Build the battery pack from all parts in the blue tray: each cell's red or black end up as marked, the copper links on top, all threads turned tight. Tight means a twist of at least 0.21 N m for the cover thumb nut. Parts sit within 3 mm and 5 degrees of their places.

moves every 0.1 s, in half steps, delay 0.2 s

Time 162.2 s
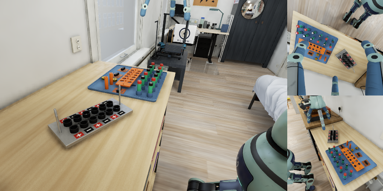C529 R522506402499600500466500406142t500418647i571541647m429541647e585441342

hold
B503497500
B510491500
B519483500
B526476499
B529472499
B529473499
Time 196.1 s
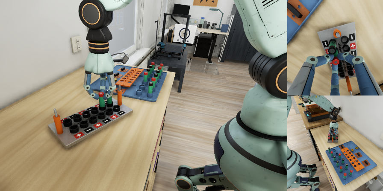C529 R470571373499600498507498400013t500487646i512508646m485508646e541457364

R500486500t500490500i508504500m493505500
R501472502500498500500t500490500m493505500
R503464501m497502500
R508460506
R533462525m501500501
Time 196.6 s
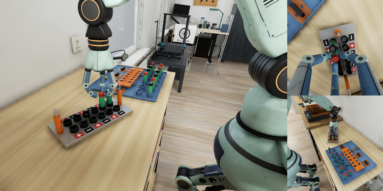C529 R471567373499600498510498401032t500476646i520512646m478512646e543455364

R558466544502502499500t500500501m500500501
R575474556
R578484559
R577494557
R577498557501502497500
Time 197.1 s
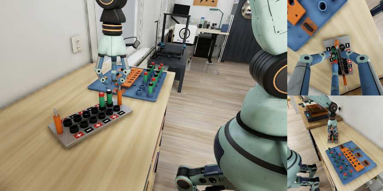C529 R484558383499600499510499400034t500475647i521512646m478512647e557447365

R578500559
R578502559
R575510557
R569520551
R545532534502502499500
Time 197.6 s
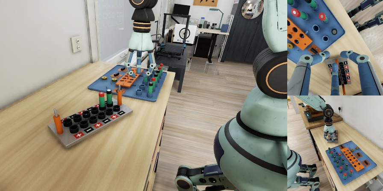C529 R506558399499600499509499400034t500475647i521512646m478512647e568443365

R522538516
R508528506501500497500
R501514502
hold
hold
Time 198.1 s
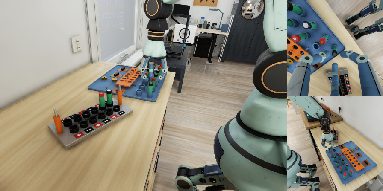C529 R514565406500600499508499400034t500475647i521512646m478512647e566444368

R500500500
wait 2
R500514500t500506500i496498501m505497500
R500528500
R500532500t500506500i496498500m505497500
R500528500t500506500i495497500m505497500
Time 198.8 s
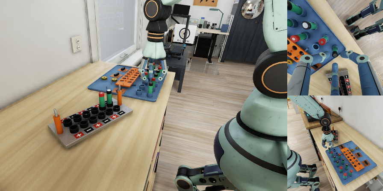C529 R514568406500600500508500400029t500478647i520511647m480511647e564445369

R500518500t500506500i495497500m505497500
R500508500t500506500i495497500m505497500
Ri495497499
R500498500t500504498i495497497m506497497
R500482500t500509495i489494494m512494493
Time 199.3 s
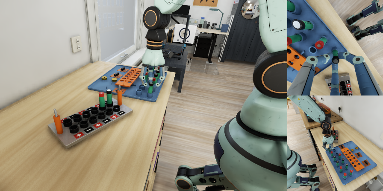C529 R514573406500600500508500400015t500486648i514508648m486508648e562446370

R497462499t500513493i483490490m518490489
R486438488t500513492i483490489m517490489
R470426474t500512493
R452432461i483491490
R436446451500498500500
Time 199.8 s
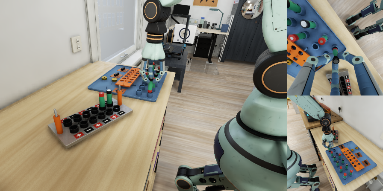C529 R512563404500600500508500400012t500487646i513507647m487507647e568443366

R428458446
R426466442
R426470440
R424474441
R421482439500498500500
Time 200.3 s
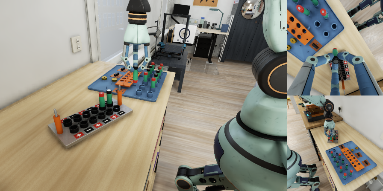C529 R494549390500600500509500400012t500487646i513507646m487507647e564444363

R423492439
R424506441
R429524443499498503500
R441554454
R460574469
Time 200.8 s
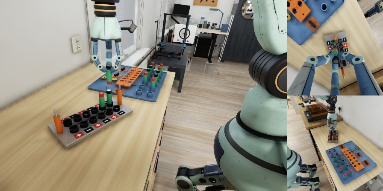C529 R473547373501600501510500401012t500487646i513507646m487507647e549451362

R478572484
R494554494
R500532500
R501514502
R501506502
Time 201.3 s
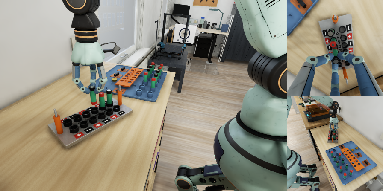C529 R465564367500600500511500401012t500487646i513507646m487507647e540457361

hold
hold
hold
hold
R502504499497498499500
R501510497
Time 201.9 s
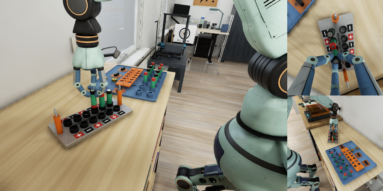C529 R465565367500600500511500401012t500487646i513507646m487507647e539457361

R500516500499500498500i483493490m516490490
R500520500
R500520500
R500518500
R500512500
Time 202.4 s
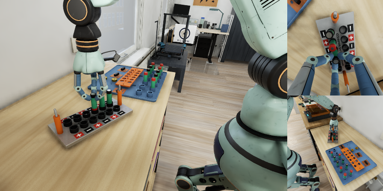C529 R465569367501600499511499401012t500487646i513508646m487507647e537459362

hold
hold
R500500500500498500500t500506497i491496496m509495495
R500500500500496500500t500501500i499500500m501500500
R500500500500494500500t500498500i502501500m498501500
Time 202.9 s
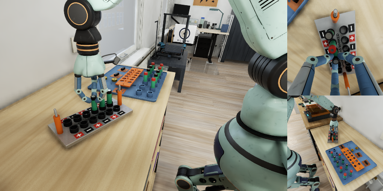C529 R465571367501600499512499401013t500487646i513508646m487507647e537460362

R500498500t500496500i503502500m497502500
R499486498500498500500t500490500i508505500m492505500
R500472500t500490500i508504500m492505500
R504462505i505502500m495503500
R513458513t500498500
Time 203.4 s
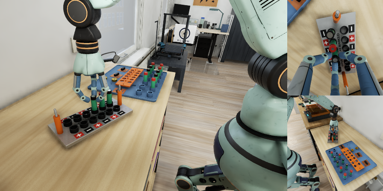C529 R465567367501600499515499401030t500477646i520512647m480511647e538458362

R536462534
R561470558
R572480573
R573488575
R572492573
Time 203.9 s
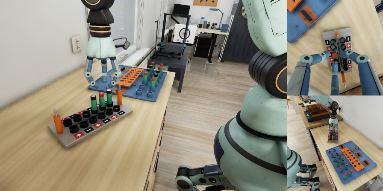C529 R477558379500600499515499401034t500475646i522512647m478512647e550451364

R575494575502502499500
R577498576
R575500575
R572502573
R572504573
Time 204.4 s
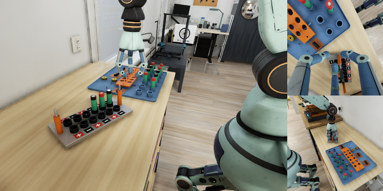C529 R498557399500600499514499401034t500475646i522512647m478512647e562446367

R574510573
R569518570
R550528551502502499500
R529538531
R512530511
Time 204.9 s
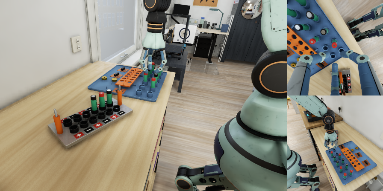C529 R516561418500600499513499401034t500475646i522512647m478512647e566445370

R503516501
hold
R498502501
hold
R500500500
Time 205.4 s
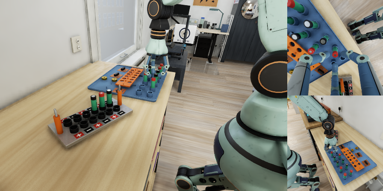C529 R518566419500600500513500401034t500475646i522512647m478512647e564446372

hold
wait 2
R499514498t500505500i496498500m505498500
R501528497
R501532497t500505500i495498500m505497500
R502528499t500505500i495498500m505497500
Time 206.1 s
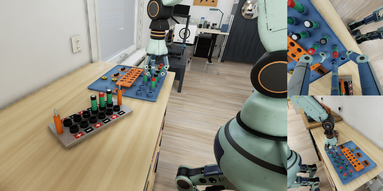C529 R518568419500600500513500401029t500478647i520511647m480511647e563447374

R500518500t500505500i496498500m505497500
R500508500t500505500i496497500m505497500
Rt500505500i496497500m505497500
R500496500t500499500i498499500m501499499
R500478500t500505498i494496497m507496496
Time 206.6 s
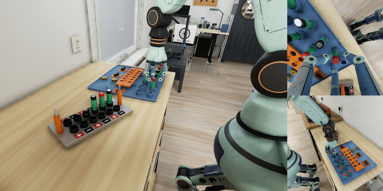C529 R518573419500600500513500401015t500485647i514508647m487508648e561448375

R497458497t500510495i487493493m513492492
R478442478t500514493i483491490m517490490
R457436457i484491490
R441442441500498500500
R434452433
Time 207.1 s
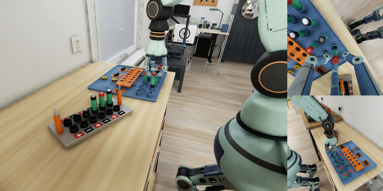C529 R515563415500600500513500401013t500486646i513508647m488507647e566445369

R431460430
R429464431
R426466427498498501500
R428468429
R428470429
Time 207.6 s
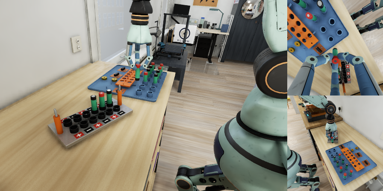C529 R496550397500600501514501401012t500486646i513508646m488507647e564445365

R426474427
R426484427
R425492425499498503500
R426510427
R431528430i486490490m516492490
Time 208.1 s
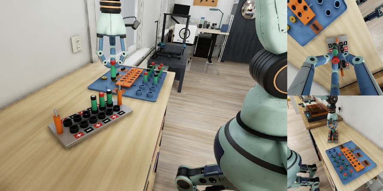C529 R473544374500600500515500401012t500486646i513508646m488507647e553449362

R443558443
R460580460500498500500
R479578480
R493566492
R500540500
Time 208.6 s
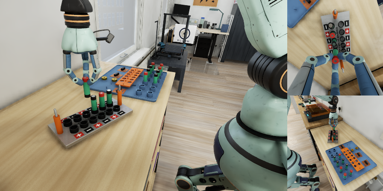C529 R460557361501600500516500401012t500486646i513507646m488507646e538459359

R501520502
hold
hold
hold
hold
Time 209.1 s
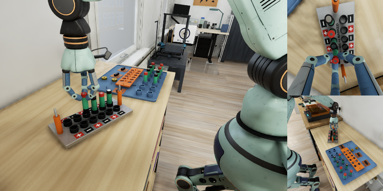C529 R460565361500600500516500401012t500486646i513507646m488507646e536460359

hold
R500504500t500513493i485491491m515491491
R497510499
R497516499
R500520500
R500520500
R500518500
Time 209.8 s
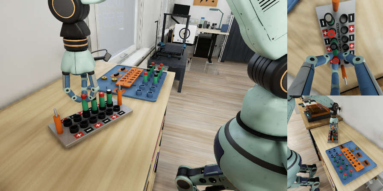C529 R459568361500600500516500401012t500486646i513508646m488507646e534461359

R500512500
hold
hold
R500500500500498500500t500506497i492495496m508495496
R500498500500496500500t500501500i499500500m501500500
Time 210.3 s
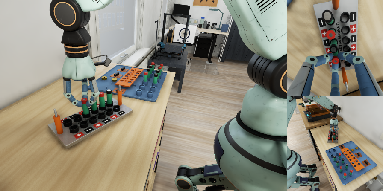C529 R459571361500600500516500401012t500486646i513508646m488507646e533462359

R500498500500494500500t500498500i502501500m498501500
R500498500500494500500t500496500i503502500m497502500
R500486500t500491499i508504499m491505499
R501472502t500491500i508504500
R503464503t500494500i504502500m494503500
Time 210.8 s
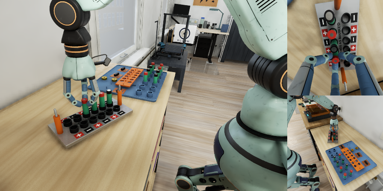C529 R459570361500600500520500402019t500482646i516509646m485509647e534462359

R510460511i501501501
R531464538
R554470562
R566480575
R567486577
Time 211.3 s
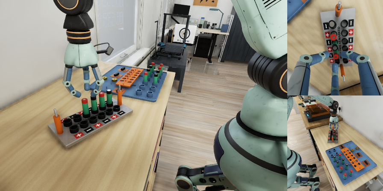C529 R464561367500600500520500402034t500475646i522513647m478512646e542455362

R567492577
R567494577499502498500
R567496577
R567496577
R567498577
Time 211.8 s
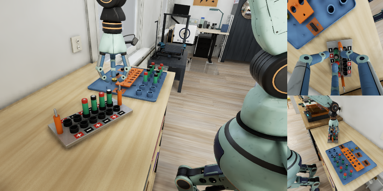C529 R483557388500600499519499402034t500475646i522513647m478512646e555449367

R567500577
R568500579
R565502578
R567504577
R565506576
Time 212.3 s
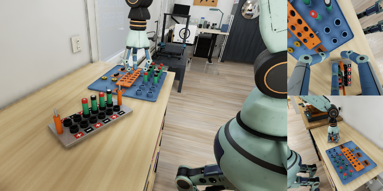C529 R504557412500600499519499402034t500475646i521513647m478512646e563446370

R565512576
R561518571
R544528551502502499500
R526536527
R510526511
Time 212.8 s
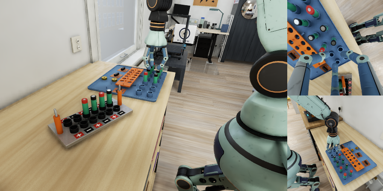C529 R520562430500600499519500402034t500475646i521513647m478512646e564447376

R503514503500500500500
R500506500
hold
hold
hold
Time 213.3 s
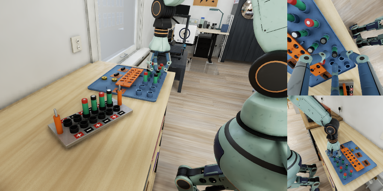C529 R522566432500600500519500402034t500475646i521513647m478512646e563448378

hold
R497514499t500504500i495497500m504498500
R497528499
R498534501t500504500i495497500m504498500
R499530503t500504500i495497500m504498500
R498518501t500504500i495497500m504498500
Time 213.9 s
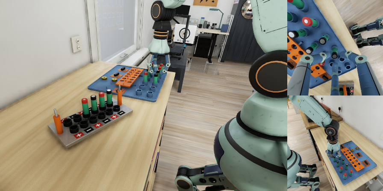C529 R521570432500600500519500402026t500478646i518510647m481511646e561450380

R500508500t500504500i495497499m504498500
Rt500504500i495497499m504498500
R500496500t500504500i499500500m504498500
R500480500t500502500i497498499m502499499
R497460497t500506497i491494495m508495495
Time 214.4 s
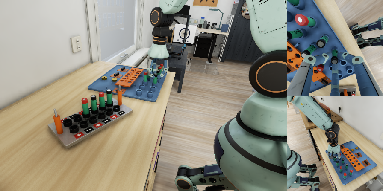C529 R521573432500600500519500402016t500483647i512507647m486508647e560450382

R480446477t500509495i487492492m511493493
R460442454i488493493
R447452435i488493493m511493494
R439462427t500510495i487492492m512492493
R436470426500498500500t500511494i485491491m514492492
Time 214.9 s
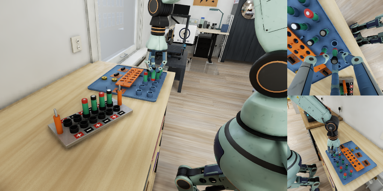C529 R515561425500600500519500402013t500484646i511507646m487508646e564446373

R435474424t500512494i484491490m515491491
R435476422
R434476425
R433478423
R435480422
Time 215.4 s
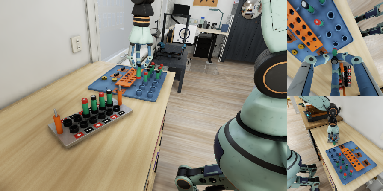C529 R497553404500600501520501402012t500484646i511506646m487508646e562446367

R435480422
R433478423
R434478425
R434480425t500509495i487493492m512492493
R435486422t500511495i485492491m513491492
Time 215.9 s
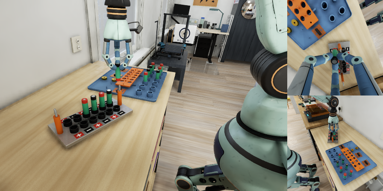C529 R479547383500600500520500402012t500484646i511506646m487508646e555448364

R435492422t500512494m514491491
R435510424i485491491
R440530431498498501500
R452558444
R467578462
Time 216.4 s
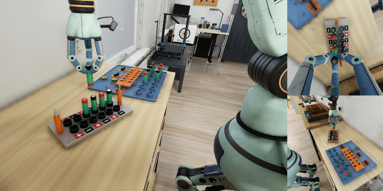C529 R461546362500600500520500402012t500484646i511506646m487507646e541456359

R483576480
R496560493
R500536500
R501516502t500510496i487493493m511493494
Rt500508496i489494494m509494495
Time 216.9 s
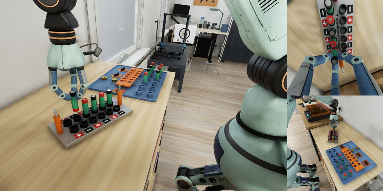C529 R455564355501600500520499402012t500484646i511506646m488507646e532463357

R500500500
hold
hold
hold
R502506499
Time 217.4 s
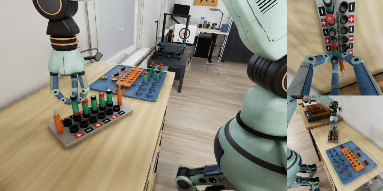C529 R454565355500600499520499402013t500484646i511506646m487507646e532463357

R502512499503500501500
R500516500
R500518500
R501520502
R500520500
R500512500
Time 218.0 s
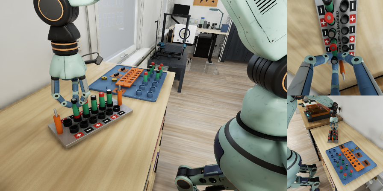C529 R455569355500600501520501402013t500484646i511506646m487507646e531464357

hold
Rt500509496
hold
Rt500506498i492496496m507495497
R500500500500498500500t500502499i497498499m502498499
R500498500500496500500t500499500i501500500m499501500
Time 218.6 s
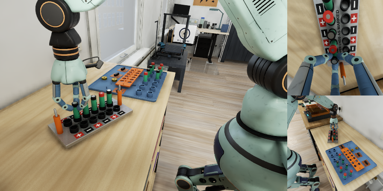C529 R455571355499600500521501402013t500484646i511506646m487507646e530465357

R500500500500494500500t500497500i503502500m497502500
R500498500500494500500t500495500i504502500m496502500
R500486500t500492500i510506500m493504500
R500472500t500495500i508505500
R504462505
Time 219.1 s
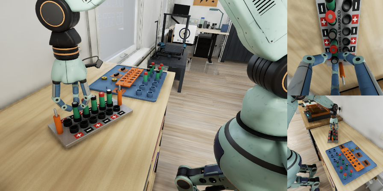C529 R455569355500600500524501403025t500478646i516509646m482510646e531464357

R509460516i502501500
R527464544
R546472571
R556480583499500498500
R559486586
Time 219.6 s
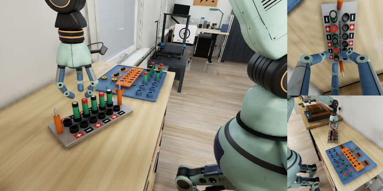C529 R461560364499600500524501403033t500475646i522512646m478512646e539458360

R558492586
R558494586
R559496586
R560498588
R558498588
